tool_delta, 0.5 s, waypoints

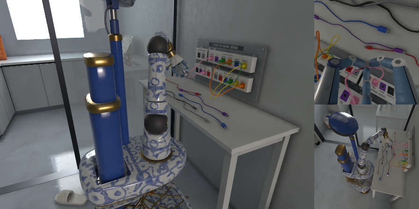R 176 311 1201, 56 82 -8, -10 16 98, 13, tips 0 -14 132, 13 7 133, -13 7 132. Base. Camera 443, 0 39 92, 100 1 0

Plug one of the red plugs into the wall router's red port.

R519534558535512438499t500500500i500500500m500500500 B500500500
